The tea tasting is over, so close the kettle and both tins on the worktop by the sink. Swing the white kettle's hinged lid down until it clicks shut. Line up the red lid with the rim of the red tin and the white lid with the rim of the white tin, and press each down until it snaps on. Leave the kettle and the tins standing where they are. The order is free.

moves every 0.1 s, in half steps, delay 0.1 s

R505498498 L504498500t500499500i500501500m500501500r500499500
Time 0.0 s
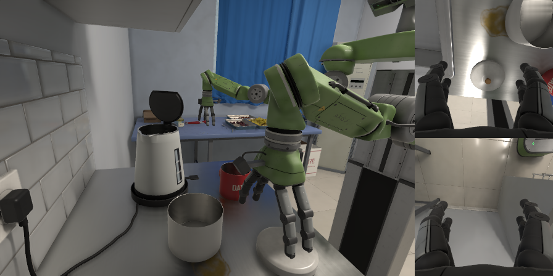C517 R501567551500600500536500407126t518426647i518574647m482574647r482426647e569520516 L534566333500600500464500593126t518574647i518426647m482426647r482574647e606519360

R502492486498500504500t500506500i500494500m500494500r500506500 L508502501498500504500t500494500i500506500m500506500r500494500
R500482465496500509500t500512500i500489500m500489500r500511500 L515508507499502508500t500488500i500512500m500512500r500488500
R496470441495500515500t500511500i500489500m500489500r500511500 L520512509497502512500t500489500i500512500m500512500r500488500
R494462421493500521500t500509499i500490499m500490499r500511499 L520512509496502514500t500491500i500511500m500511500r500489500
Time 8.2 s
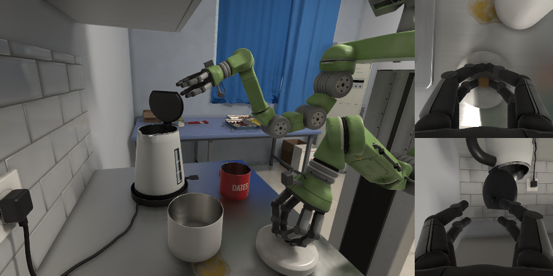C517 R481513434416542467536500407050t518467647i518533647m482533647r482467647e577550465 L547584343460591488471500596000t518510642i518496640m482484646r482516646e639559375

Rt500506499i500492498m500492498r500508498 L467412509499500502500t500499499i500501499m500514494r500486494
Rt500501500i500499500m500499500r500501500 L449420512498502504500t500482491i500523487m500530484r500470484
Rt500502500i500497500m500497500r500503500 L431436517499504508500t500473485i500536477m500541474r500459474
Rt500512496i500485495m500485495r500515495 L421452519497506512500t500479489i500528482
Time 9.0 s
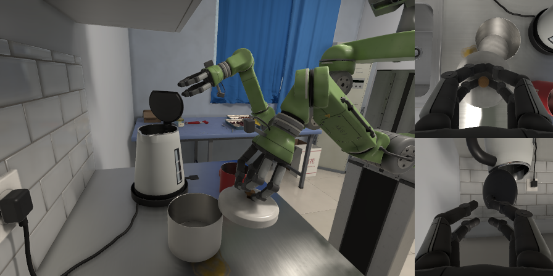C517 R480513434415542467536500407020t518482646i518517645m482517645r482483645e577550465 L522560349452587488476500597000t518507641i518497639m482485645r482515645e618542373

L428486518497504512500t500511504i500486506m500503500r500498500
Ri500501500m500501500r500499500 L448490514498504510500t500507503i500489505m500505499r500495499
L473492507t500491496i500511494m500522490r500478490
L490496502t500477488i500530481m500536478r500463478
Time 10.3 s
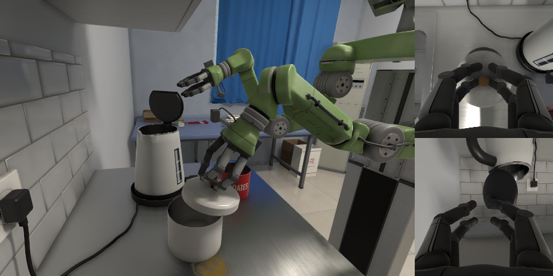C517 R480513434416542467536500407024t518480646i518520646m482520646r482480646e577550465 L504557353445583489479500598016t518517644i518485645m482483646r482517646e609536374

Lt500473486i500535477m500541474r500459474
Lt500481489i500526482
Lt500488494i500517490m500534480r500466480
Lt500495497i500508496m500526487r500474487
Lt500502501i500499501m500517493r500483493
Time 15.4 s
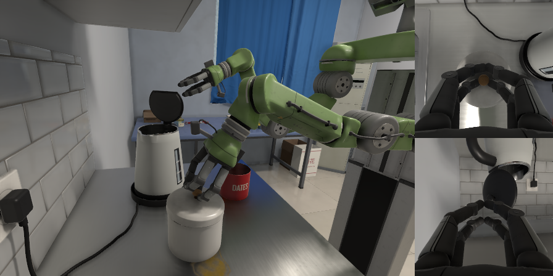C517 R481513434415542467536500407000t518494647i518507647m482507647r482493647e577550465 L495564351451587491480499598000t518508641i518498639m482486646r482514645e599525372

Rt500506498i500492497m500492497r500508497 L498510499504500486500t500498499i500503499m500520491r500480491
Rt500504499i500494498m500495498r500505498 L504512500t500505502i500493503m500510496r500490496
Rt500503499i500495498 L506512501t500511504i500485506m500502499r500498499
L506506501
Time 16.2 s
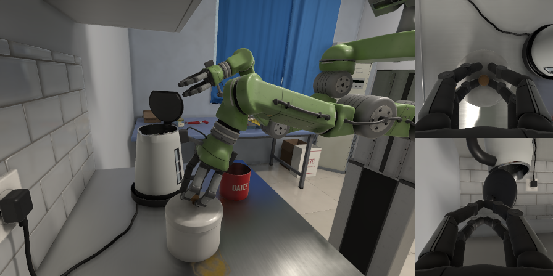C517 R481513434416542467536500407000t518494647i518507647m482506647r482494647e577550465 L494567351458590493480499598000t518509641i518495641m482485645r482515645e596520371

Ri500495497 Lt500489495i500516491m500532482r500468482
Rr500505498 Lt500496498i500507497m500524489r500476488
Rm500496498 Lt500502501i500499501m500515494r500485494
Rt500503498r500504498 Lt500509504i500489505m500505499r500495499
Ri500496498 Lt500511504i500486506m500501500r500499500
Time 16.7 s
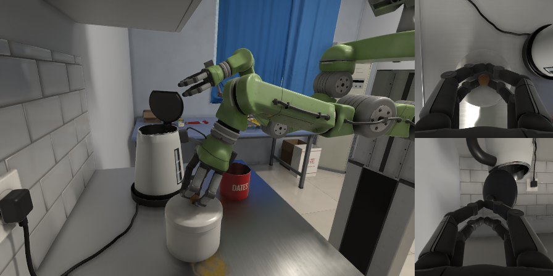C517 R481513434416542467536500407000t518494646i518507646m482506646r482494646e577550465 L494567351458590493480499598000t518510642i518494641m482486645r482515645e596520371

Lt500504502i500494503m500507498r500493498
Lt500488494i500516491m500523489r500476488
Lt500475487i500533479m500537478r500463478
Lt500477487i500531479m500539475r500461475
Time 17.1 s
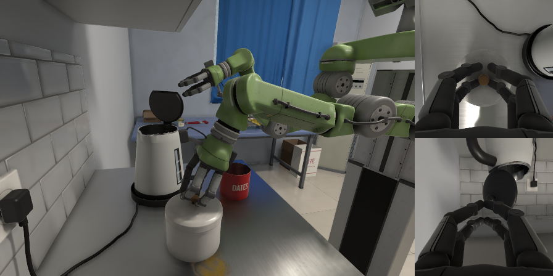C517 R481513434416542467536500407000t518494646i518507646m482506646r482494646e577550465 L494567351458590493480499598000t518508641i518497639m482486645r482514645e596520371

Rm500496498 Lt500485492i500520488m500536479r500464478
Rt500502499 Lt500492496i500511494m500527486r500472485
Lt500499499i500503499m500519492r500481491
Lt500506502i500494503m500509497r500490496
Lt500511504i500485506m500501500r500499500
hold
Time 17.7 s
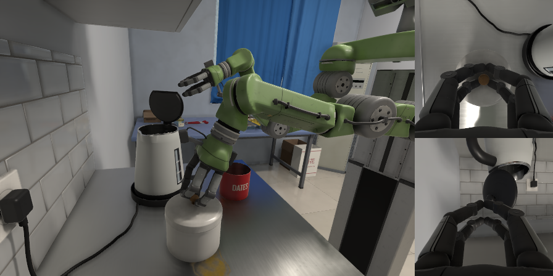C517 R481513434416542467536500407000t518494646i518507646m482506646r482494646e577550465 L494567351458590493480498598000t518511642i518495641m482486645r482515645e596520371

Lt500496498i500504498m500515494r500484494
Rm500497498r500503498 Lt500480490i500526485m500530484r500469483
Lt500473486i500536477m500538476r500461475
Lt500482490i500525483
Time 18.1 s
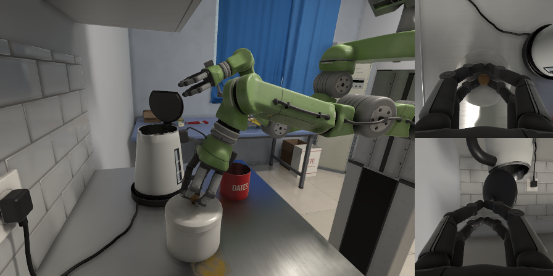C517 R481513434416542467536500407000t518494646i518507646m482507646r482494646e577550465 L494567351458590493480499598000t518507640i518497639m482487645r482514645e596520371

Lt500489494i500516491m500531482r500468482
Lt500496498i500507497m500523489r500477489
L503504499t500502501i500498502m500514495r500486494
L503516499t500509503i500489505m500504499r500495499
L504530500t500511503i500486505m500500501r500499500
L504542500t500502501i500497501m500509497r500490497
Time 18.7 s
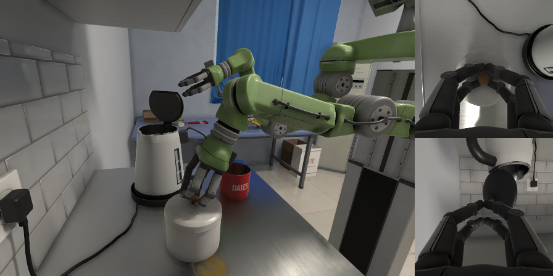C517 R481513434415542467536500407000t518494646i518507646m482507645r482494645e577550465 L494567351457590493480499598000t518510642i518494641m482487645r482514645e596520371

L504550500t500486494i500519490m500525488r500475488
L504552500t500473486i500535477m500537477r500462477
Lt500478488i500529481m500537478
Lt500487493i500518489m500533482r500466482
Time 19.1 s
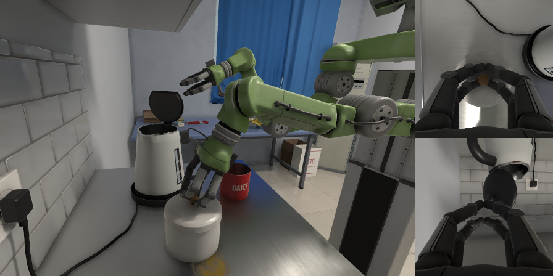C517 R482513434415542467536500407000t518494646i518507646m482507645r482494645e577550465 L494568351456589492480499598000t518507641i518498639m482487643r482514643e596520371

Lt500493496i500510495m500525489r500475489
Lt500500499i500501501m500516495r500483495
L505552498t500507502i500492504m500507499r500493499
L505554498t500511504i500486506m500500502r500499502
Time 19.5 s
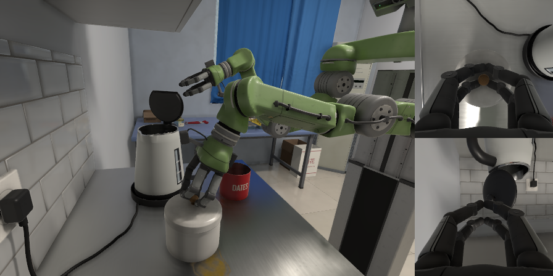C517 R481513434415542467536500407000t518494646i518507646m482507645r482494645e577550465 L494568351456590492480499598000t518509641i518497640m482487643r482514643e596520371

L505556498
Lt500494498i500507496m500515496r500485496
Lt500478489i500528483m500529486r500471486
Ri500497499 Lt500473485i500535476m500536479r500463479
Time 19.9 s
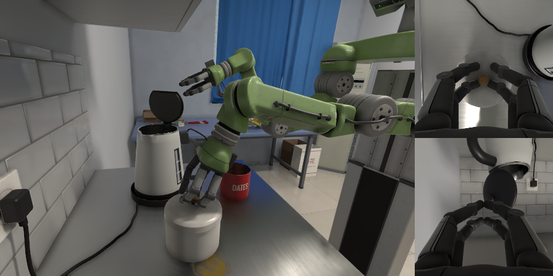C517 R481513434415542467536500407000t518494646i518507646m482507645r482494645e577550465 L494568351456590492480499598014t518517644i518487644m482486643r482514643e596520371

Lt500483490i500523484m500536480
Lt500490495i500514493m500529487r500471487
Lt500497499i500505499m500521493r500479493
Lt500503502i500496503m500512498r500488498
Lt500510504i500487506m500502502r500498502
Ri500496498 Lt500510503i500486505m500500502r500499502
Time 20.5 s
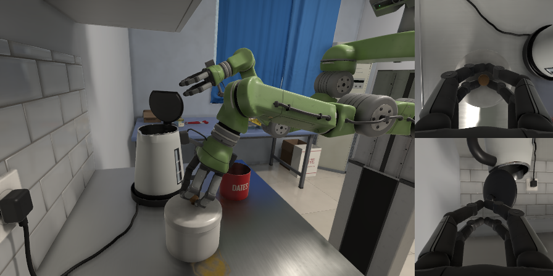C517 R481513434415542467536500407000t518494646i518507646m482507645r482494645e577550465 L494568351456590492480499598000t518510642i518495641m482487642r482514643e596520371

Lt500503501i500495502m500505501r500494501
Lt500487494i500517491m500521493r500479493
Lt500475487i500534479m500534482r500466482
Lt500477487i500531479m500536480r500464480
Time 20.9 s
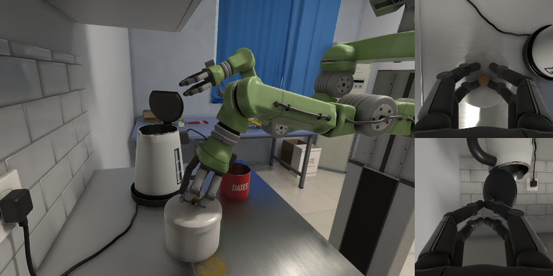C517 R481513434415542467536500407000t518494646i518507646m482507645r482494645e577550465 L494568351456590492480499598000t518509642i518495641m482487642r482514643e596520371

Lt500485492i500520487m500534482r500466482
Lt500492496i500511494m500526489r500473489
Lt500499499i500503499m500518494r500482494
Lt500506502i500493503m500509499r500491499
Rt500502499i500497499 Lt500511504i500485506m500500503r500499503
hold
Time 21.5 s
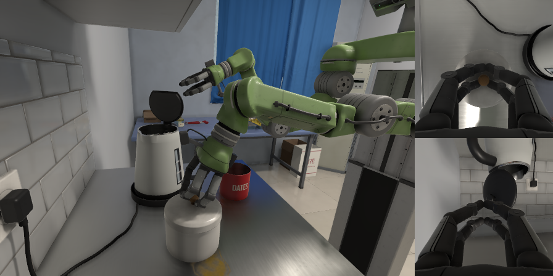C517 R481513434415542467536500407000t518494646i518507646m482507645r482494645e577550465 L494568351456590492480499598000t518511642i518495641m482487642r482514642e596520371

Lt500496498i500505498m500513497r500486497
Lt500480491i500526485m500528488r500472488
Lt500473486i500536477m500536480r500463480
Lt500482490i500525483
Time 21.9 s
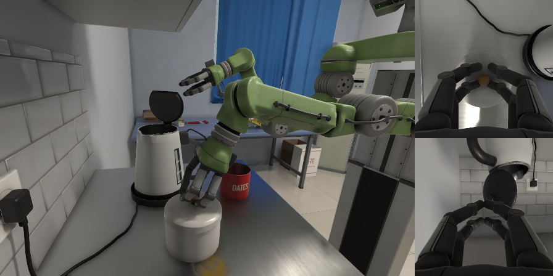C517 R481513434415542467536500407000t518494646i518507646m482507645r482494645e577550465 L494568351456590492480499598000t518508641i518497639m482487642r482514642e596520371

Lt500489494i500516491m500530486r500469485
Lt500496498i500507497m500522492r500477492
Lt500502501i500498502m500513497r500486497
Lt500509503i500489505m500504501r500496501
Lt500511504i500486506m500500503r500499503
Lt500502500i500497501m500508499r500491499
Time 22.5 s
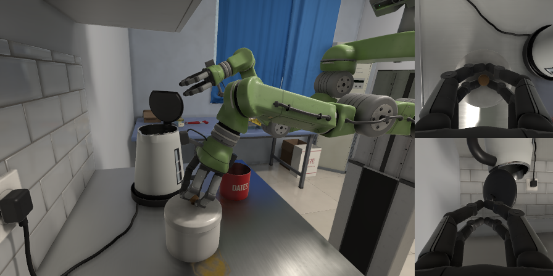C517 R481513434415542467536500407000t518494646i518507646m482507645r482494645e577550465 L494568351456590492480499598005t518513643i518492642m482487642r482514642e596520371

R495502491 L504548500t500495499i500506498m500511499r500488499
R488506473 L504530500t500510504i500490504m500493506r500507506
R481510454 L504512500t500541506i500458507m500465507r500535507
R477512444 L503506499t500551503i500441503m500451504r500550504
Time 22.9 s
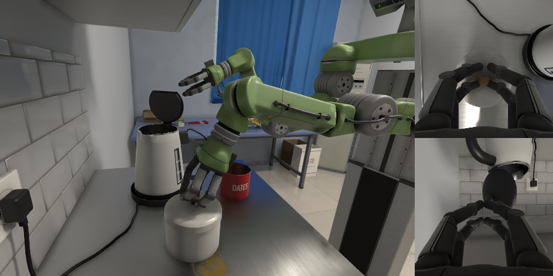C517 R480514431416542467536500407000t518494646i518507646m482507645r482494645e576549462 L494567351457590492480499598018t518519646i518486646m482486644r482514644e595519371

R479510440 L501506498t500542498i500453498m500445500r500556500
R481508439i500496498 Lm500444493r500554492
R486508439 L505512498500500500500m500455488r500520495
R489512438 Lm500471489r500502499
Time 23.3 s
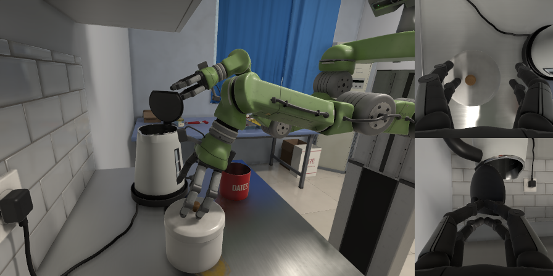C517 R475516421416543467536500407000t518494646i518507646m482507645r482494645e576547457 L493567351458590492480499598117t518567647i518434648m482437647r482567647e595519371

R490518440 Lt500499500i500499500m500495498r500493503
R492526444 Lt500499500m500513506
R494532451 L507492503m500519508r500497501
R492540459 L507478503m500515506
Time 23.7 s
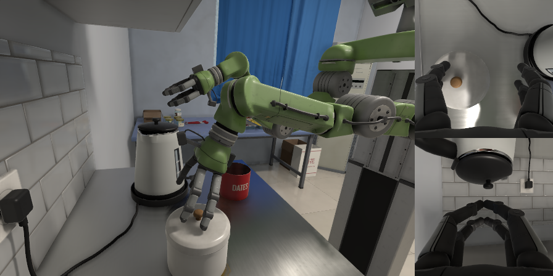C517 R472521406416543467536500407000t518494646i518507646m482507645r482494645e576547450 L493568350458590492480499598122t518568647i518431647m482420642r482570647e596519371

R493544466 L512462503
R496548474 L526450505
R499544482 L539452507
R502536490 L541462507m500501500
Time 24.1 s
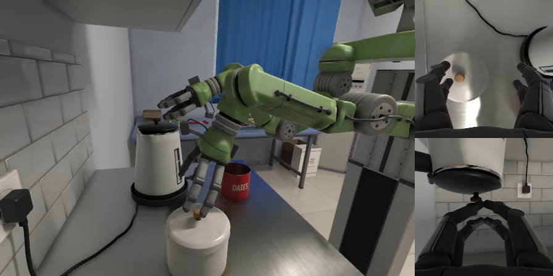C517 R470530400416543467536500407000t518494646i518507646m482507645r482494645e579550449 L496560351458590492480499598121t518568647i518431647m482430646r482568646e598520372

R502530496 L532474506
R503530499t500503498i500495498m500495498r500505498 L518488504
R502536501t501515491i500479488m500479488r500521488 L506496501
R500544500t501525484i500466476m500465476r500535476
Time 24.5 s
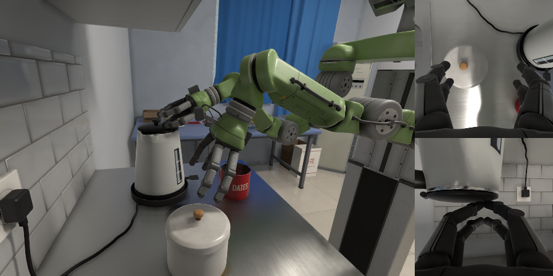C517 R470534399415541467536501407000t517494646i518506646m482506645r482494645e580552449 L502555352457590492480499598121t518568647i518431647m482431647r482568646e601521372

R500552500t501528481i500461470m500461470r500538470
R497554501t501527482i500462471m500462471r500538471
Ri500462472m500462472
Rt501527482
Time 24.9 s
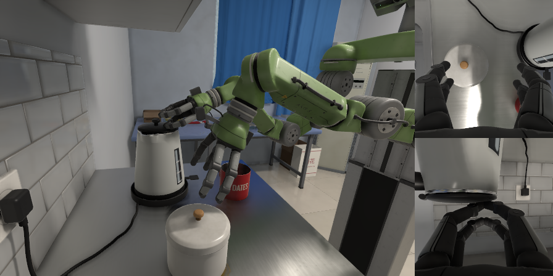C517 R470534398414538467536501407000t518496644i518505644m482505644r482495644e581553449 L502555352458590493480499598121t518568647i518431647m482431647r482568646e600521372

Rr500538472
Rt501528482i500461472
hold
Rm500461471r500539471 L493502501
L490504502
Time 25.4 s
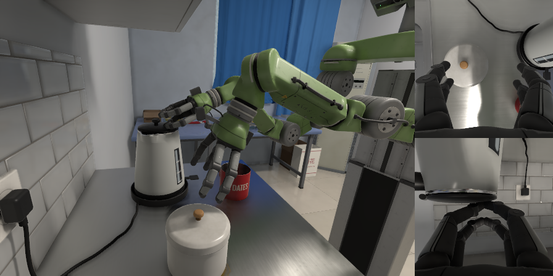C517 R470534399414538467536501407000t518496644i518505644m482505645r482495645e580553449 L502555352458590493480499598121t518568647i518431647m482431647r482568646e600521372

Rt501528482
L495504502
hold
hold
R495530502 L491512487t500496500i500504500m500505500r500495500
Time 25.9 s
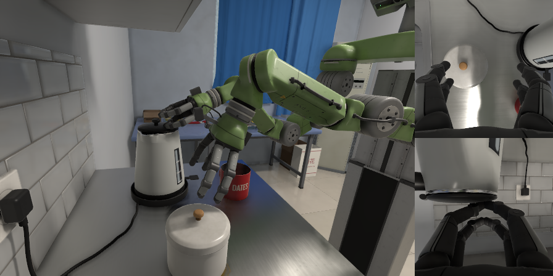C517 R470534399414538467536500407000t518497645i518506645m482504645r482495645e580553449 L501555352458590492480499598121t518568647i518431647m482431647r482568646e600520372

R496504505 L485520471t500490500i500509500m500510500r500490500
R495470515i500460471 L483524464t500489500i500511500m500512500r500488500
R494438532502500496500 L485522465t500491500i500511500m500510500r500495500
R498434563502500495500i500459470 L491520467t500494500i500504500m500505500r500495500
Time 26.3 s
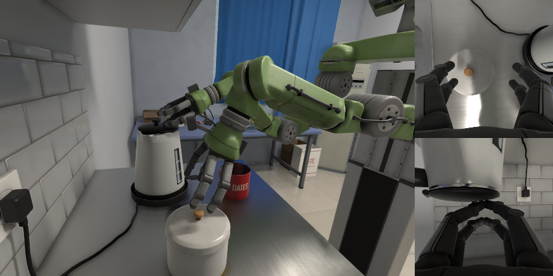C517 R468529401416543467536500407000t518497645i518506645m482504645r482495645e577549449 L497561345459591493480499598099t518557647i518442647m482443647r482557646e598519369

R501458590503500488500t500527483i500460471m500462472r500538472 L495516467t500497500i500504500m500503500
R500480607504500486500t500511493i500476486m500478487r500522487 L498518471t500499501i500511501m500512501r500486501
R495488608506500487500t500477503i500515501m500516502r500484502 L496520474t500504500i500501500m500501500r500498500
R490494605506500487500t501454502i500542502m500542503r500458503 L497526483t500501500i500500499m500501500r500499500
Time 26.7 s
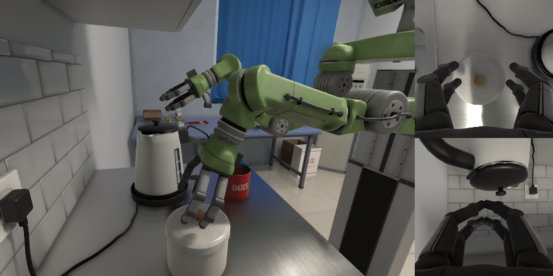C517 R468523422420550468537500407000t518493645i518505645m482506645r482494645e572544458 L495565339458591493480499598089t518555647i518450648m482451647r482549647e596515365

R488494604506500487500t500457502i500547502m500544502r500456502 L500526491t500499499m500495499r500505499
R491492603506500487500t500470499i500537500m500537500r500463500 L503528497r500503500
R492490604505500489500 L505526502i500499500m500498500r500502500
R494490600505500489500 L504516515
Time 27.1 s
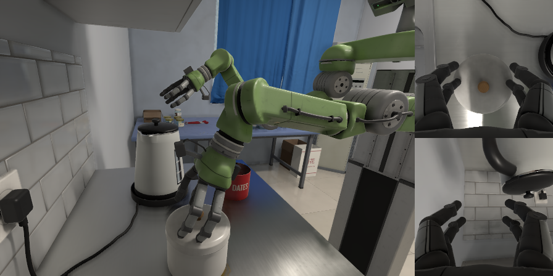C517 R466523441424558470537500407083t518450647i518549647m482548648r482452648e569541467 L494569337458590492480499598091t518554647i518447646m482446646r482554647e595516364

R494490596505500489500 L503514528
R492496575504500491500 L502514534
R494498552503500493500 L501512536m500508502
R499498526 L499512537m500510502
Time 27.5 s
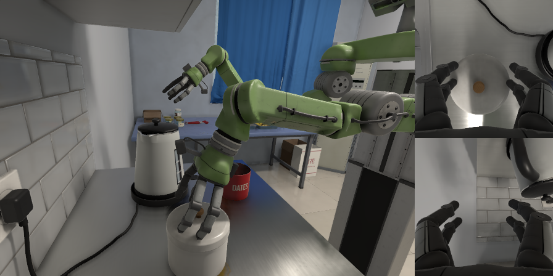C517 R464522460429564471537500407089t518447647i518553647m482553647r482447647e565534478 L493570343458590491480501598092t518554647i518446647m482438645r482554647e595518367

R503496508 L501510538m500512502
R503500499500502500500 L501510536m500514502
L501510531m500515502
L504512521m500515502
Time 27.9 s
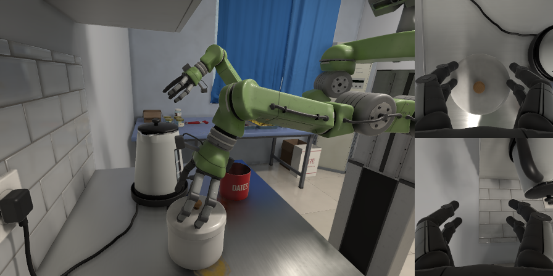C517 R464521461429564472537500407089t518447647i518553647m482553647r482447647e565534479 L492570349458590491480501598092t518554647i518446647m482440645r482555647e595518370

Lm500515502r500499500
L506512505m500515502
R503498499 Lm500516502r500498500
L506508505m500516502
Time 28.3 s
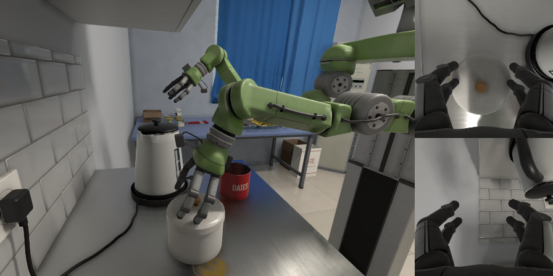C517 R464521461429564472537500407089t518447647i518553647m482553647r482447647e565534479 L492569350458590491480501598092t518554647i518446647m482443646r482555646e594518371

L506488505m500516501
L507464508t500504500i500496500m500511502r500502500
Re496498498 L512438523504496500500t500509500i500491500m500500502r500509500e500466509
Re495498498 L524430544504494495500t500514500i500486500m500480500r500514500e502466521
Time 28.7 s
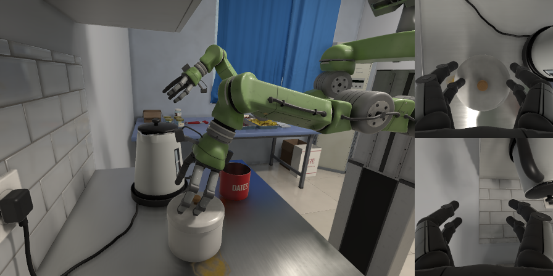C517 R464522461429564472536500407089t518447647i518553647m482553647r482447647e565534479 L492565351458591492480499598096t518556647i518444647m482455648r482555647e594517371

Re495498498 L538454572504490491500m500478499e506484536
L545484590506486487500
L546498602507484485500m500492498
L545500604507484485500r500501500
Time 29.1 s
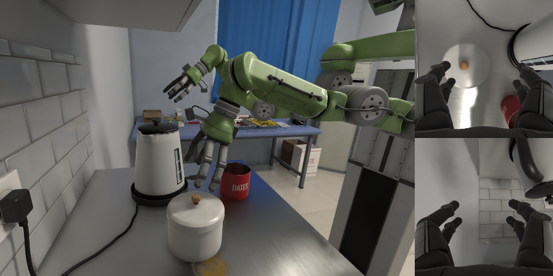C517 R464521461429564472536500407089t518447647i518553647m482553647r482447647e564534479 L500557370466594492470497595121t518569647i518431647m482433647r482568647e597515381

L545502604507484485500
L546502602507484485500e502504549
L547502600507484485500e502504549
L546502602507486485500e498498548
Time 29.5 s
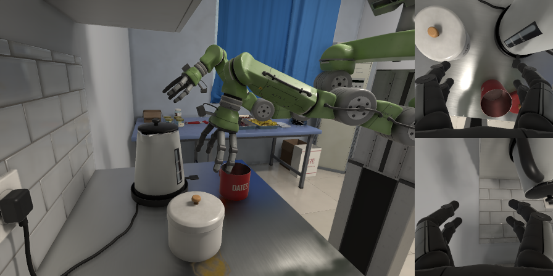C517 R464522461429564472537500407089t518447647i518553647m482553647r482447647e564535479 L509558391476597493459497591121t518569647i518431647m482431647r482569646e599517392

L544500601507486485500e498492548
L546500602507484485500
L545500599507484485500
L545500599507486485500
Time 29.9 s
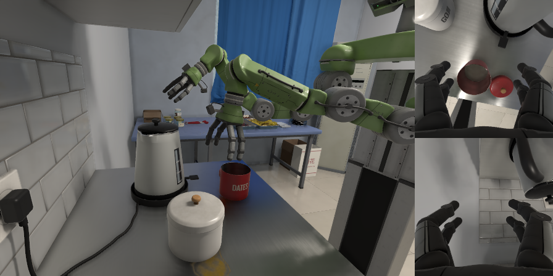C517 R464521461429564472536500407089t518447647i518553647m482553647r482447647e564535479 L518558413487599495449497586121t518569647i518431647m482431646r482569646e600516402

R503498497 L545502599507486485500
L545506599507484485500
L541526589507486485500
L535548573507488490500
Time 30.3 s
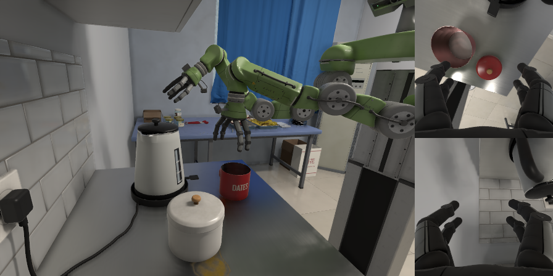C517 R464521461429564472536500407089t518447647i518553647m482553647r482447647e564535479 L525560431496600498441499581121t518569647i518431647m482431646r482569646e601514409

L523574546
L513590519501498498500
L507582503501500498500
L505558498
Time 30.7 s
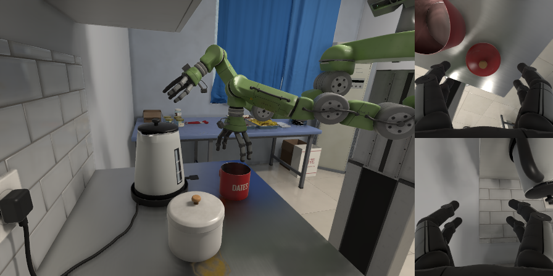C517 R464521461429564472536500407089t518447647i518553647m482553647r482447647e564535479 L529577440500600499438501578121t518569647i518431647m482431646r482569646e601524414

L503530497
hold
hold
hold
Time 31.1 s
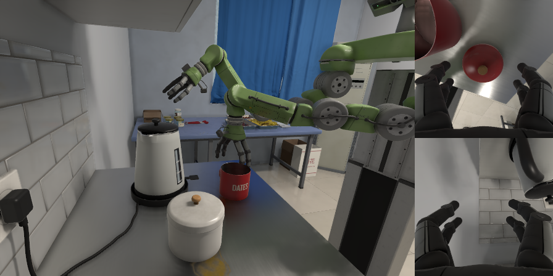C517 R464521461429564472536500407089t518447647i518553647m482553647r482447647e564535479 L529581440500600500438500578121t518569647i518431647m482431646r482569646e602527414

hold
hold
L508520497t500498500i500501500m500502500r500498500
L511542496t500491502i500512503m500512503r500488503
L511550496t500497500i500502500m500502500r500498500
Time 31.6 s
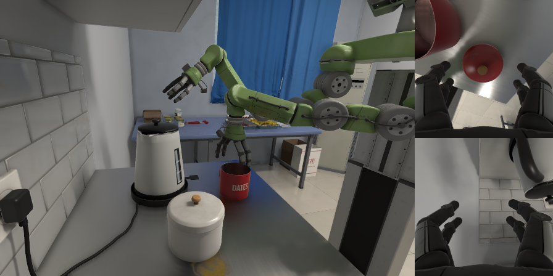C517 R464521461429564472536500407089t518447647i518553647m482553647r482447647e564535479 L529584440500600500438500578120t518568647i518432647m482433647r482568647e602530414

L505542498t500496501i500506502m500506502r500494502
L505538498t500487502i500520502m500520502r500480502
L505534498t500499499i500502499m500502499r500498499
L505520498t500500499m500498498r500502498
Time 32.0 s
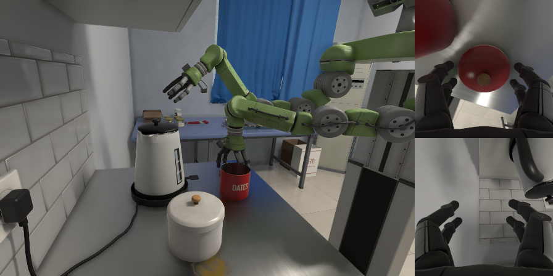C517 R464521461429564472536500407089t518447647i518553647m482553647r482447647e564535479 L530593440500600500438500578097t518557649i518444649m482444649r482556649e603533413

Lt500498499i500507500m500508500r500493500
Lt500478500i500532499m500531499r500468499
Lt500464497i500552492m500551492r500448492
Lt500465497i500550491m500550491r500448491
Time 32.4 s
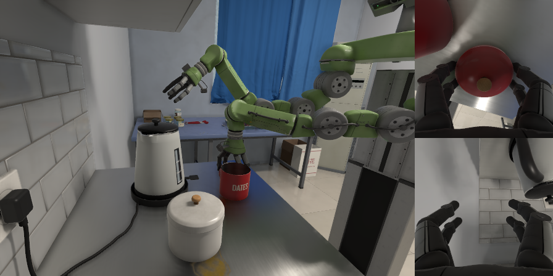C517 R464522461429564472536500407089t518447647i518553647m482553647r482447647e564535479 L530595440500600500438500578095t519556647i518445648m482446648r482556648e603534413

hold
hold
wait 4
L505478498
L505456498
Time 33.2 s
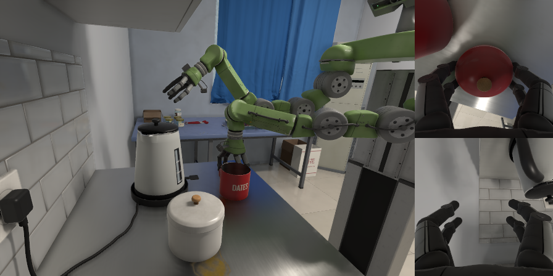C517 R464521461429564472536500407089t518447647i518553647m482553647r482447647e564535479 L530595440500600500438500578094t519556647i518445648m482446648r482555647e603534413

L503428499
L505412494
L507404479499500502500
L513414462497500503500
